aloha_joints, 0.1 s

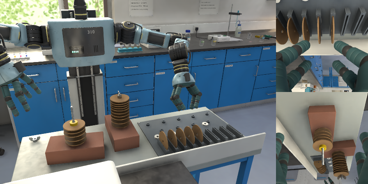R joints 119 56 -116 91 -57 73 38, 522 -231 224, 7 37 -93, -99 17 0, 112, tips 19 -66 131, 19 66 131, -19 66 131, -19 -66 131. L joints 59 67 -59 103 63 -67 -58, 579 335 142, 53 -3 -85, 5 100 -1, 36, tips 18 26 131, 19 -26 131, -19 -26 131, -19 26 131. Torso joints 679. Base. Camera 1255 -88 534, -87 28 -39, 31 95 0
[1.033, 1.177, -1.023, 1.800, 1.105, -1.166, -1.012, 0.32, 0.018, 0.026, 0.131, 0.019, -0.026, 0.131, -0.019, -0.026, 0.131, -0.019, 0.026, 0.131, 2.070, 0.970, -2.032, 1.587, -0.998, 1.275, 0.666, 1.00, 0.019, -0.066, 0.131, 0.019, 0.066, 0.131, -0.019, 0.066, 0.131, -0.019, -0.066, 0.131, 0.679, 0.000, 0.000, 0.000]

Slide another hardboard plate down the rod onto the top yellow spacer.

[0.978, 1.147, -1.050, 1.683, 1.059, -1.079, -1.029, 0.32, 0.018, 0.026, 0.131, 0.019, -0.026, 0.131, -0.019, -0.026, 0.131, -0.019, 0.026, 0.131, 2.070, 0.969, -2.033, 1.587, -0.999, 1.276, 0.666, 1.00, 0.019, -0.066, 0.131, 0.019, 0.066, 0.131, -0.019, 0.066, 0.131, -0.019, -0.066, 0.131, 0.679, 0.000, 0.000, 0.000]
